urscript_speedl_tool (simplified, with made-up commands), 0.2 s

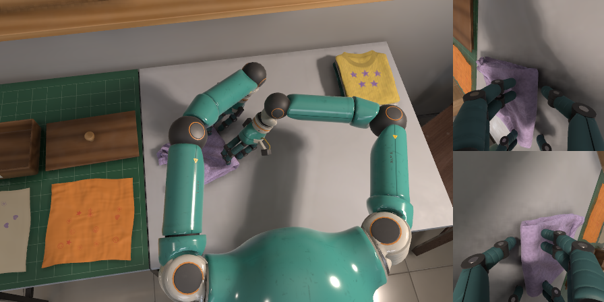R 28 1106 496, -49 82 -29, -71 -57 -41, 40, tips 0 -29 145, 12 28 147, -12 28 146. L -33 1105 596, -49 82 -29, 71 57 41, 40, tips 0 29 145, 12 -28 147, -12 -28 146. Base. Camera 1140, 0 91 42, 100 0 0

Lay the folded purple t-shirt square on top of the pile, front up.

right: speedl(in_tool([0.002, 0.006, 0.017, 0.00, 0.00, 0.00]), a=5)
right: rq_move(174)
right: set_thumb([0.000, 0.000, 0.000])
right: set_index([0.000, 0.000, 0.000])
right: set_middle([0.000, 0.000, 0.000])
left: speedl(in_tool([0.001, -0.004, 0.016, 0.00, 0.00, 0.00]), a=5)
left: rq_move(173)
left: set_thumb([0.000, 0.000, 0.000])
left: set_index([0.000, 0.000, 0.000])
left: set_middle([0.000, 0.000, 0.000])
set_base([0.000, 0.000, 0.00])
